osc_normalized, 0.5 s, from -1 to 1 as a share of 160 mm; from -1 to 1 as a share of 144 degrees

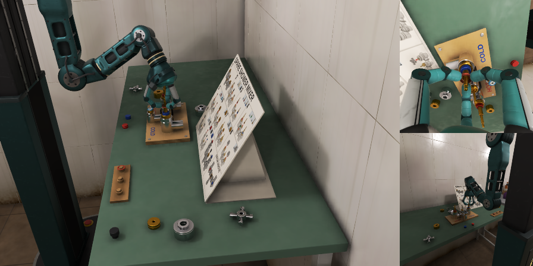R 370 -23 956, 0 5 -100, -74 68 3, 19, tips 0 -19 136, 15 9 136, -15 9 136. Base. Camera 519 -1223 1544, -3 86 -50, 100 0 -5

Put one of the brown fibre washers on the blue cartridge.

[0.002, -0.001, -0.108, 0.000, 0.000, 0.000, 0.94, 0.000, 0.000, 0.000, 0.000, 0.000, 0.000, 0.000, 0.000, 0.000, 0.000, 0.000, 0.000]
